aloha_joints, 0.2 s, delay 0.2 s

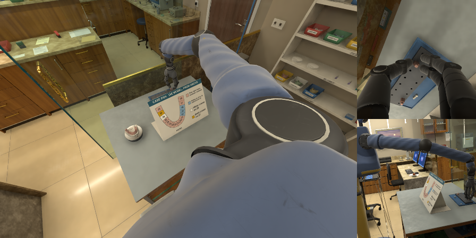R joints 81 45 -113 40 -68 17 -107, 858 -722 929, -6 1 -100, -96 -29 5, 17, tips 0 -21 176, 15 19 178, -15 19 178. Torso joints 924. Base. Head -45 52. Camera 112 -63 1732, 43 -43 -79, -71 -71 0
[1.413, 0.784, -1.965, 0.706, -1.195, 0.304, -1.869, 0.11, 0.000, -0.021, 0.176, 0.015, 0.019, 0.178, -0.015, 0.019, 0.178, 0.924, 0.000, 0.000, 0.000, -0.787, 0.906]

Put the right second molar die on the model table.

[1.403, 0.779, -1.964, 0.696, -1.186, 0.306, -1.870, 0.11, 0.000, -0.020, 0.176, 0.015, 0.018, 0.178, -0.015, 0.019, 0.178, 0.924, 0.000, 0.000, 0.000, -0.786, 0.906]
